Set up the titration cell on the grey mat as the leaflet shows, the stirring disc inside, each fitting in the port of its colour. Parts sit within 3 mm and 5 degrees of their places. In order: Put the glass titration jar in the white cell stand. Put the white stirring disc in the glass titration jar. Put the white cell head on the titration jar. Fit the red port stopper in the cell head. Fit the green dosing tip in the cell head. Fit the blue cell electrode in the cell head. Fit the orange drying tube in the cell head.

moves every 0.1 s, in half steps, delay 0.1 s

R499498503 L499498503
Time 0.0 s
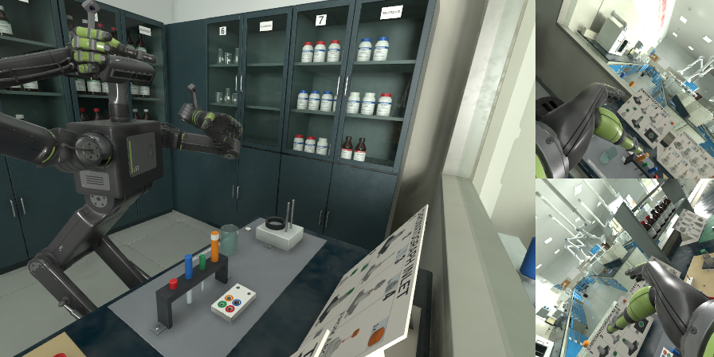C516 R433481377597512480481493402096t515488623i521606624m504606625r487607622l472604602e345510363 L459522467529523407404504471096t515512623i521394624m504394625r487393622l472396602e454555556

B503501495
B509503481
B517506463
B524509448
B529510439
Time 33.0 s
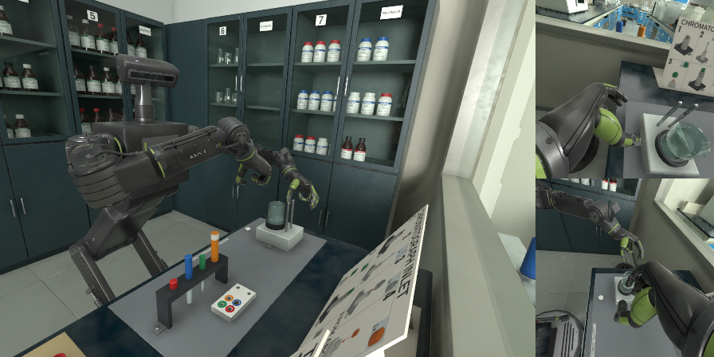C516 R486564445478593530581500559017t517525606i517569608m506544575r490540566l479539559e418543376 L532588475484569430402500522067t516494624i524412625m506413625r490460566l479461559e477564579

R498534540489466491500
R497540538491464490500
R496544537492466488500
R497546535491466487500e524514527
R496550534491466487500
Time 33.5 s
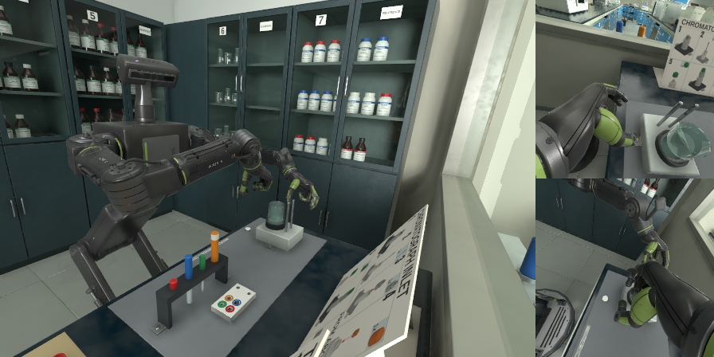C516 R486576455481597513557500582017t517525606i517569608m506544575r490540566l479539559e425548383 L532588475484569430402500522067t516494624i524412625m506413625r490460566l479461559e477564579

R495554529493464487500
R496560525493464487500
R496566522495466486500
R495570521496466487500
R494576514498466486500
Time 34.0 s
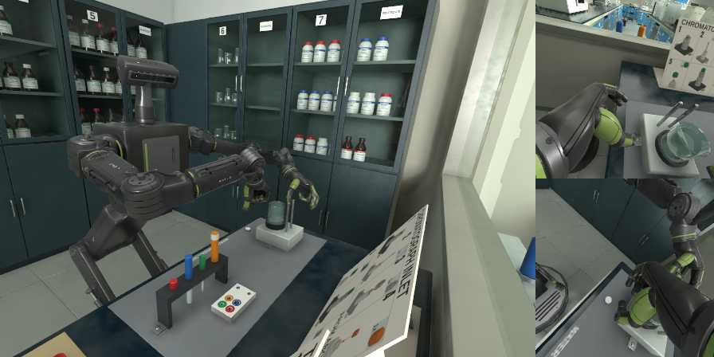C516 R486596463492600502523500597017t517525606i517569608m506544575r490540566l479539559e430557390 L532588475484569430402500522067t516494624i524412625m506413625r490460566l479461559e477564579

R495576510498466486500e503536519
R494570505499472487500
R497552503499480490500
R497526500499488496500
R497504500
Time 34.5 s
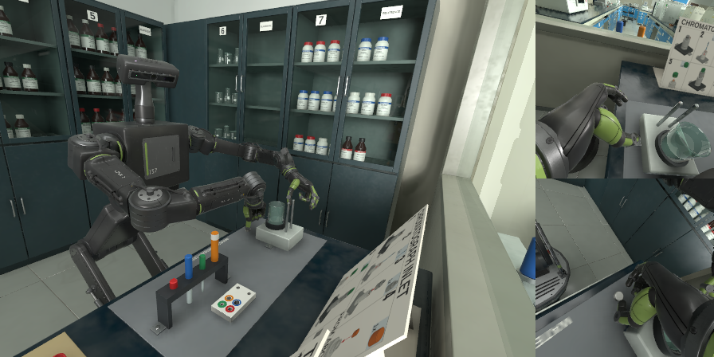C516 R486610464500600500504500600017t517525606i517569608m506544575r490540566l479539559e430565393 L532588475484569430402500522067t516494624i524412625m506413625r490460566l479461559e477564579

hold
hold
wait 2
R496496496 L496498498
L494498497
R497498497
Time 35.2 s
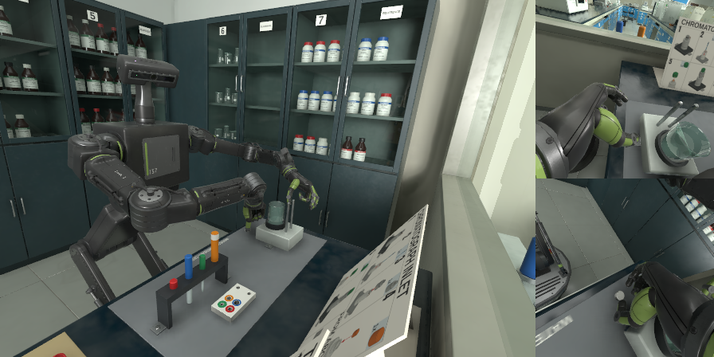C516 R486610463500600500504500600017t517525606i517569608m506544575r490540566l479539559e429565393 L532588474484569430402500522067t516494624i524412625m506413625r490460566l479461559e477564579

hold
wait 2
R497502500
R499506499
R499508499
R497508500
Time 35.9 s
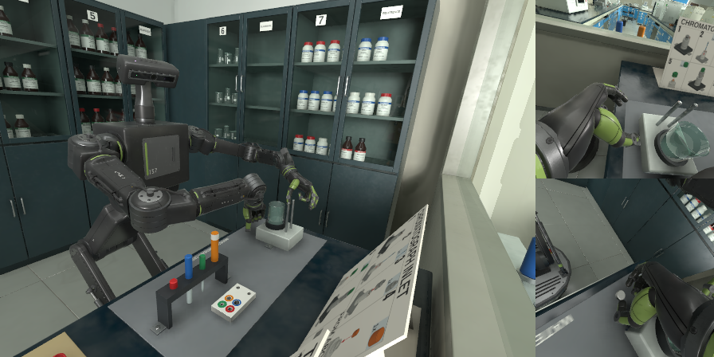C516 R486611463499600500504500600017t517525606i517569608m506544575r490540566l479539559e429566393 L532588474484569430402500522067t516494624i524412625m506413625r490460566l479461559e477564579

R497510500
R497510500
R497510500
R496510498
R497508497
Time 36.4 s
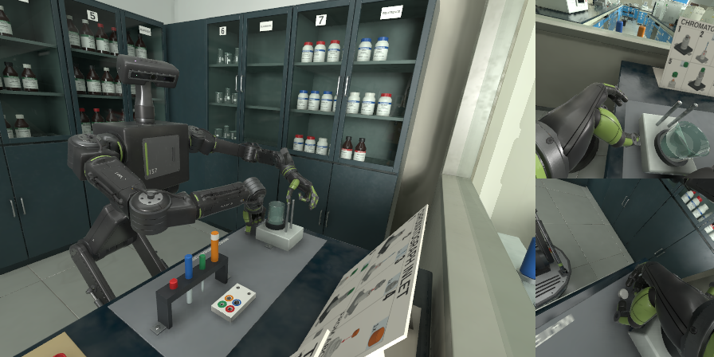C516 R486615463500600500504500600017t517525606i517569607m506544575r490540566l479539559e429568394 L532588474484569430402500522067t516494624i524412625m506413625r490460566l479461559e477564579

R497498500
Ri499500501
R499498499
hold
hold
hold
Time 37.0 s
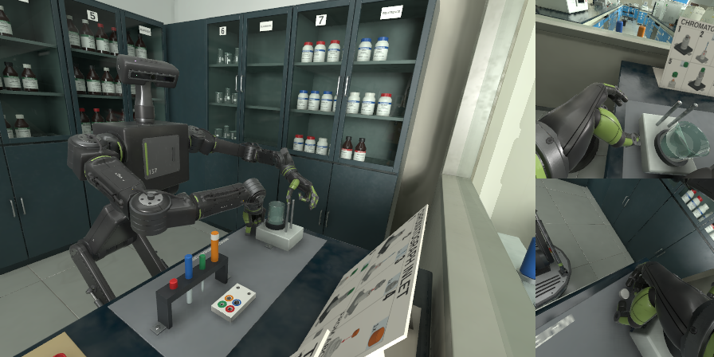C516 R486614463499600500504500600017t517525606i517569607m506544575r490540566l479539559e429568394 L532588474484569430402500522067t516494624i524412625m506413625r490460566l479461559e477564579

Rt500501500i500499500
R497498497t501505500i501495500
hold
Rt500504500i500495500
Ri500495500
Rt500501500i500495500
Rt500497500i501495500
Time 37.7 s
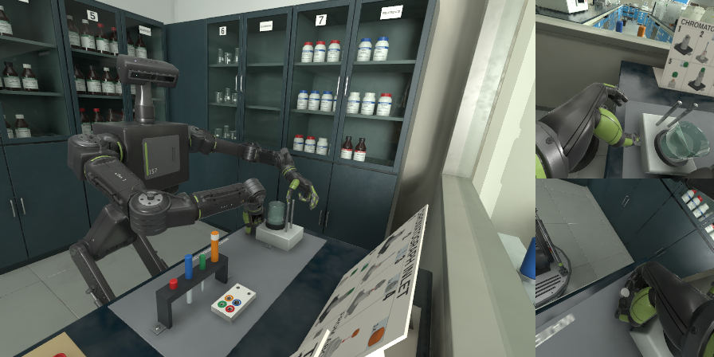C516 R486614463499600500504500600008t517529606i518562608m506544574r490540566l479539559e429568394 L532588474484569430402500522067t516494624i524412625m506413625r490460566l479461559e477564579

Rt500499500i500499500
Rt500503498i500498498m500500498r500501499l500500499
Rt501507498i501495497m500500497r500500497l501500497
Rt500507497i501494496m500500497
R497498500t500506498i501492497m500500497r500500497
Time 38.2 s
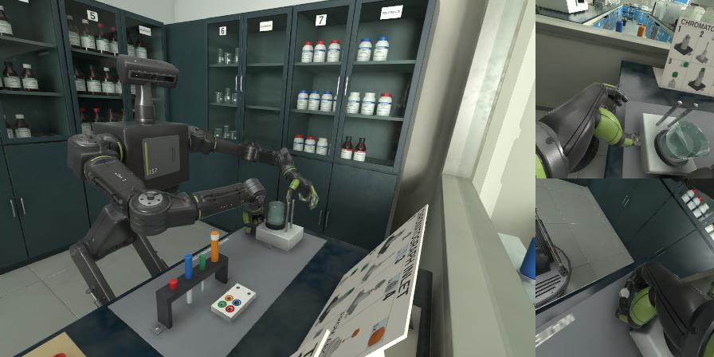C516 R486615463499600500504500600007t518531606i518561607m506544572r491540564l479539557e429568394 L532588474484569430402500522067t516494624i524412625m506413625r490460566l479461559e477564579

Rt500507498m500500497r500500497l501500497
Rm500500497
Rm500500497r500500497
Rm500500497r499500497l500500498
R497482500501502499500
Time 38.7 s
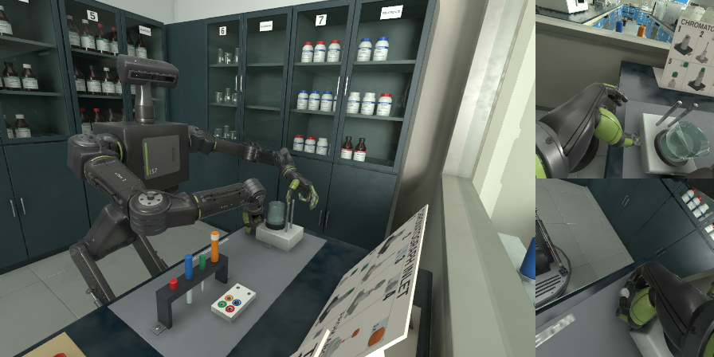C516 R486614463499600500504500600006t517532606i518561608m506544567r491540560l480539554e429568394 L532588474484569430402500522067t516494624i524412625m506413625r490460566l479461559e477564579

R499456499501504499500m500500497r500501497l500501498
R504428496499506499500
R512408495500510500500
R519400494500512500500m500501498r499501499l500501499
R527400488500514500500e517442506
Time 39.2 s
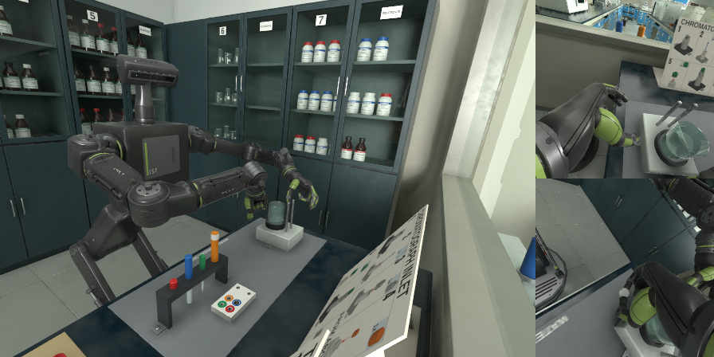C516 R489595462500600500511500599006t517532606i518561608m506544564r491541557l479540552e431559392 L532588474484569430402500522067t516494624i524412625m506413625r490460566l479461559e477564579

R540406485500514500500e519440515
R552412480500516500500r500502499l500501499e523440525
R563430477500520500500
R573456473499524499500
R562494476499524499500
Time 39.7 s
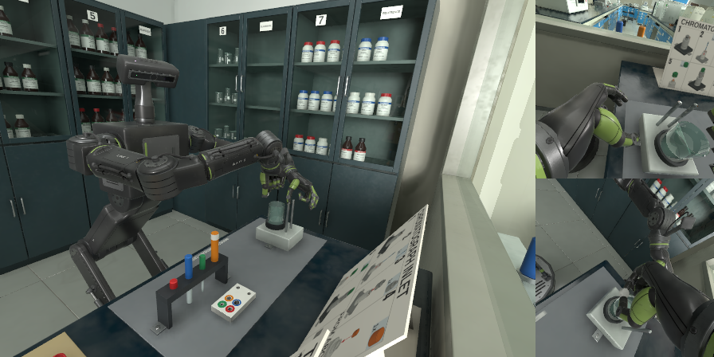C516 R505575457500600500529500596006t517532606i518561608m506545563r490543556l478542551e436545399 L532588474484569430402500522067t516494624i524412625m506413625r490460566l479461559e477564579

R536524483499520499500
R513530491500514497500
R502514496
hold
hold
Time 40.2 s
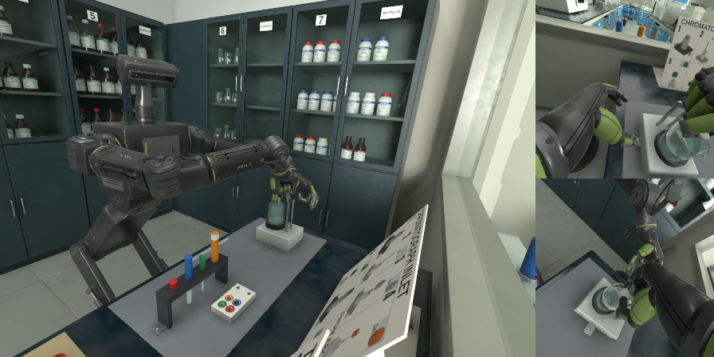C516 R510580454501600500539500592006t517532606i518561608m506545563r490543556l478542551e437546400 L532588474484569430402500522067t516494624i524412625m506413625r490460566l479461559e477564579

hold
hold
R497504500
R497506500
R496504498
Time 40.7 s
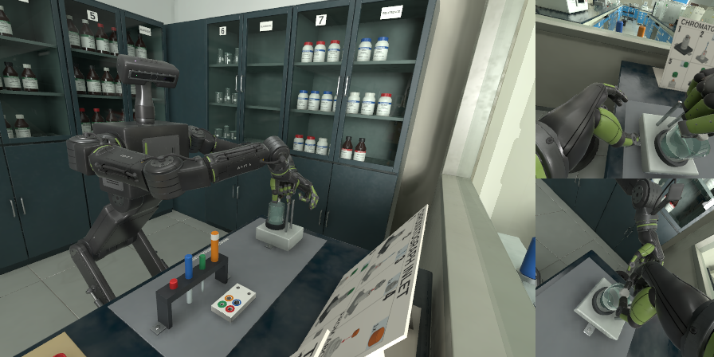C516 R511581455501600500538500592006t517532606i518561608m506545563r490543556l478542551e437547400 L532588474484569430402500522067t516494624i524412625m506413625r490460566l479461559e477564579

hold
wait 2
Rt500503499i501496498
Rt499500500i500499500
Rt500497501i500502500
Rt500496501i499504500
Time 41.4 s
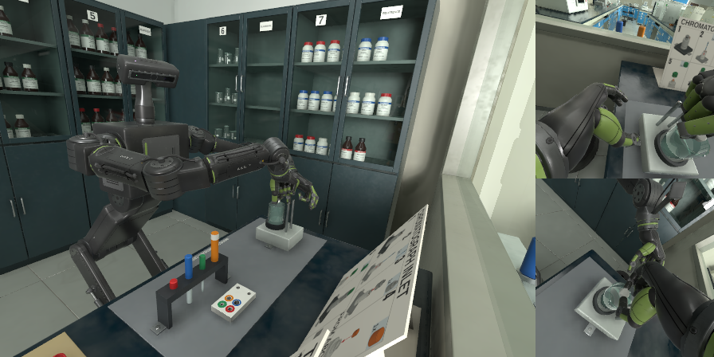C516 R510581455501600500538500592008t517531607i518562608m506545563r490543556l478542551e437547400 L532588474484569430402500522067t516494624i524412625m506413625r490460566l479461559e477564579

Rt499489499i499511499m500499503r500499502l500499501
Rt497483505i497521506m500500506r500497503l500498505
Rt499482513i498526516m500500506r500498506l500499504
Rt499475517i499533515m500500506r500499504l501498504
Rt500476511m500499505r500500503l501499504
